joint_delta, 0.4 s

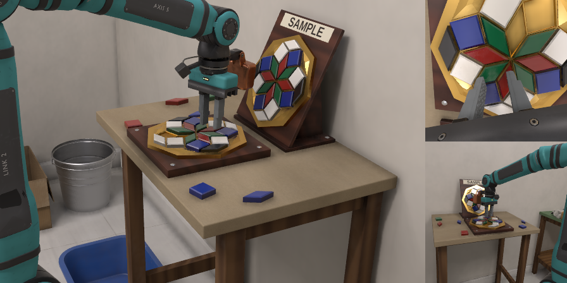R joints -17 -5 115 0 73 -4, 556 149 66, -5 -1 -100, -35 94 0, 31. Camera -67 -995 579, 44 80 -40, 88 -48 1

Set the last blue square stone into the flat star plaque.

R607411576498499423500
